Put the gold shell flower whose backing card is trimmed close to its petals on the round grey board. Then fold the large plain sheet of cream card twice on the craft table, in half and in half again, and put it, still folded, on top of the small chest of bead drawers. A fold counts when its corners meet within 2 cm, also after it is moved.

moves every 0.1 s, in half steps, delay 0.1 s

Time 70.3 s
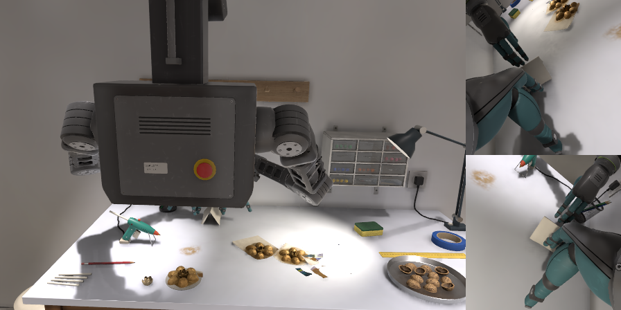C514 R508644579514599499401514507096t515490624i521604625m503609625r487605621e566588503 L448645583486599501401486507096t515511623i521398625m505389624r487395621e379573519

R526442496 L439464505e458476490
R522450499 L447468503e465478492
R518460500m500499500 L458474504e473482492
R508476500 L478486501
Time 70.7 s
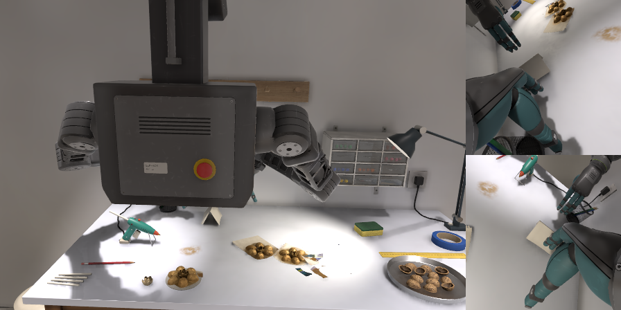C514 R513632579514599499401514507096t515490624i521604625m504605625r487605621e572584503 L436637584486599501401486507096t515511623i521398625m504395625r487395621e370569516

hold
hold
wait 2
R482504500500500502500t500508501i500495501m500494500r500493500
R459506502501502506500t500514501i500489501m500488500r500487500
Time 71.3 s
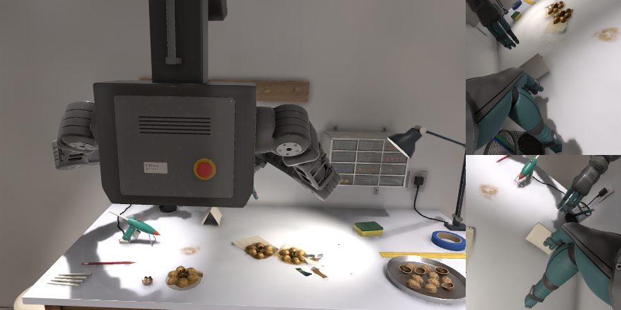C514 R513631579514599499401514507096t515490624i521604625m504604625r487605621e572583503 L435637584486599501401486507096t515511623i521398625m504395625r487395621e369568516

R435508502500504508500i500488500m500488500r500487500
R420510503500504510500t500510499i500491499m500488500r500487500
R408512504501504512500t500509499i500491499m500489500r500494500
R402514504501504512500t500505500i500496500m500495500r500494500
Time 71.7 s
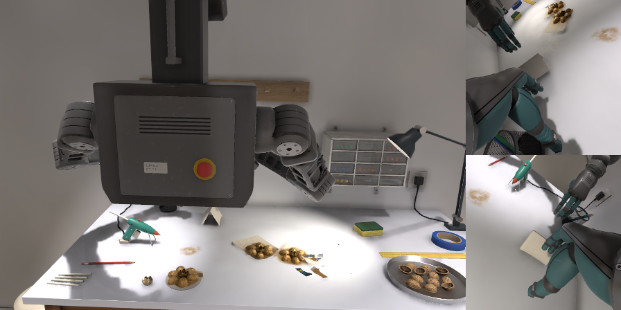C514 R502632579509600499401509509072t515504625i521590625m504591625r487591621e567586504 L435637584486599501401486507096t515511623i521398625m504395625r487395621e369568516

R404526503501504512500i500499500m500499500r500496500
R416540502502504510500t500508500i500496500m500499500
R447558501501504506500t500501500i500497500m500498500
R475566500t500508500i500495500m500497500
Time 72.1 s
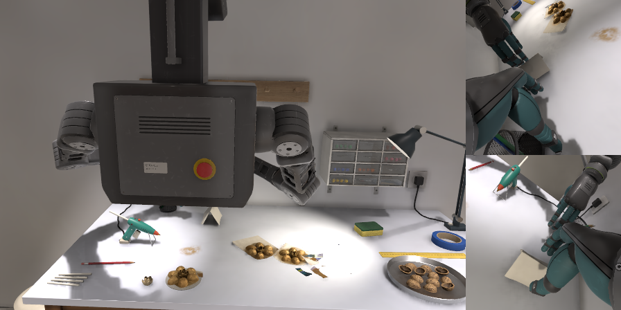C514 R483638580501600500401501511061t515510624i521586625m504586625r487584621e556589506 L435637584486599501401486507096t515511623i521398625m504395625r487395621e369568516

R496562501t500497500i500499500
R502546501 L500500500
R500524502i500501500
R500510500
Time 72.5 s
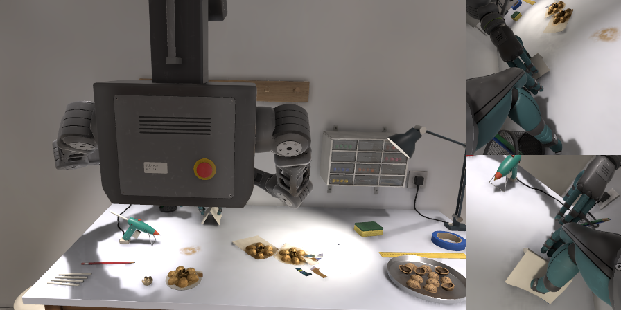C514 R480649580500600500401500512056t515512624i521582625m504583625r487584621e551592505 L435637584486599501401486507096t515511623i521398625m504395625r487395621e369568516

hold
hold
Rt500506500i500494500m500494500r500494500
Rt500512500i500488500m500488500r500488500
Rt500512500i500488500m500488500r500488500
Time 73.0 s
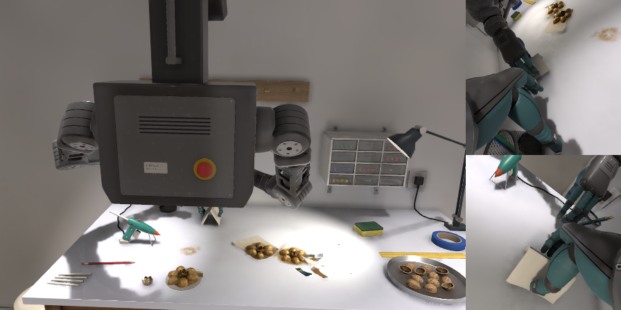C514 R480650580500600500401500512056t515511624i521582625m504582625r487583621e551592505 L435637584486599501401486507096t515511623i521398625m504395625r487395621e369568516

Rt500511500i500488500m500488500r500488500
Rt500510500i500488500m500488500r500488500
Rt500510500i500488500m500487500r500488500
Rt500511500i500494500m500494500r500493500
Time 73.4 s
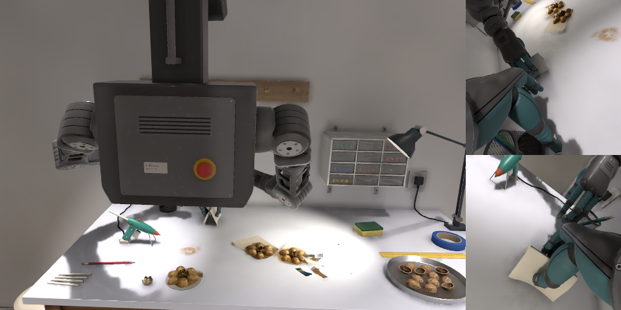C514 R480650580500600500401500512028t515524625i521567626m504567626r487567621e551592505 L435637584486599501401486507096t515511623i521398625m504395625r487395621e369568516

Rt500508499i500494499m500494499r500495500
Rt501516495i500489497m500494498r500493500
Rt503530487i499480492m500489495r500492500
Rt504536482i499477490m500488494
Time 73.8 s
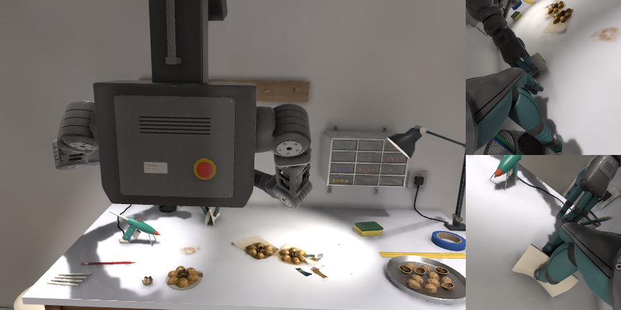C514 R480650580500600500401500512012t516532624i521559625m504559625r487559622e551592505 L435637584486599501401486507096t515511623i521398625m504395625r487395621e369568516

Rt503527487i499484493m500492497
Rt503524488r500497499
R500498500t504522490i501485494m501494498
Rt503518492i501486495m501494498r500496500
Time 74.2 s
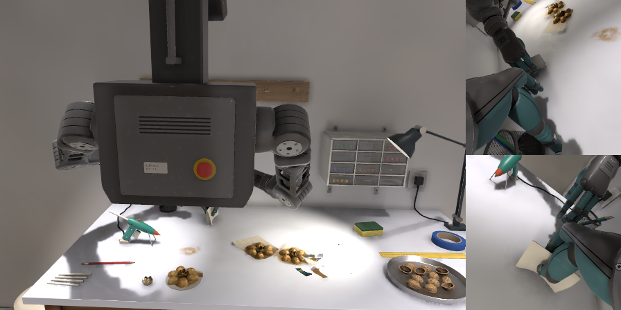C514 R480650580500600500401500512000t515540622i519555624m503554624r487553622e551592505 L435637584486599501401486507096t515511623i521398625m504395625r487395621e369568516

R500496500t502513496i500490497m501496499
R500496500t500508498i499492498m500497500
R500494500t500506499i499494499m500498500r501497499
R500492500t500504499i500494499r501497499
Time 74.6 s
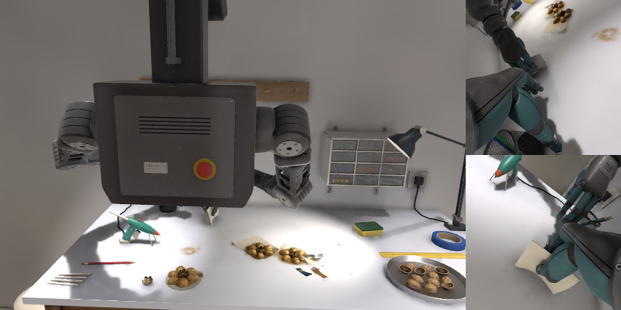C514 R480650580500600500401500512000t516539623i521554625m504553624r487551622e551592505 L435637584486599501401486507096t515511623i521398625m504395625r487395621e369568516

R500492500t500503499i500495499r501497499
R500492500t499503500i500496499m500499500r500497499
R500494500t499502500i500497499
R500494500
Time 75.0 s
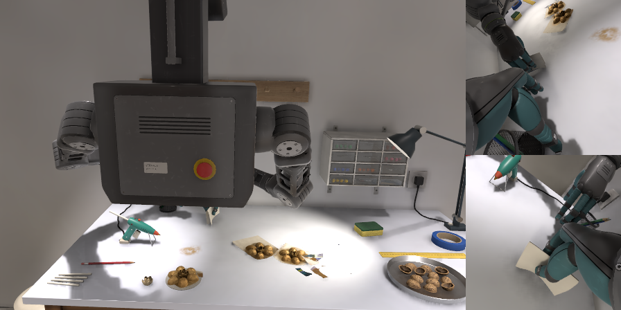C514 R480648580500600500401500512001t516537624i521553626m504552625r488549622e551592505 L435637584486599501401486507096t515511623i521398625m504395625r487395621e369568516

hold
Rt499503499
hold
Rt499502499
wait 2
Re512490507
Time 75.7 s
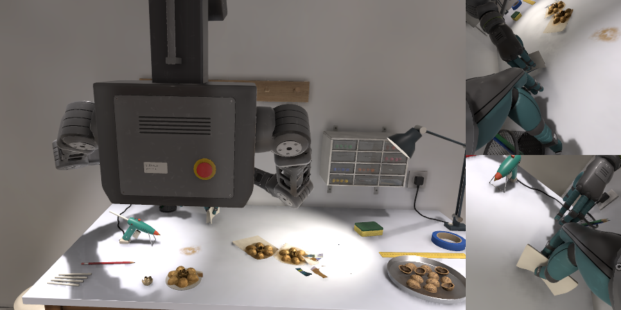C514 R480647580500600500401500512003t516535625i521553626m504551625r487549622e552592505 L435637584486599501401486507096t515511623i521398625m504395625r487395621e369568516

Re525474519
R500498502e533462525
Re529458526
Re527458524
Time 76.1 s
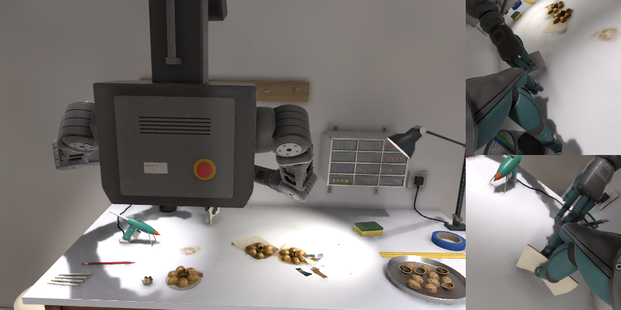C514 R480647580501600500401501512003t516535625i521553626m504551625r487549622e555587508 L435637584486599501401486507096t515511623i521398625m504395625r487395621e369568516

Re523456525
R500500500500500502500e521454526
Re516454525
Re513454526
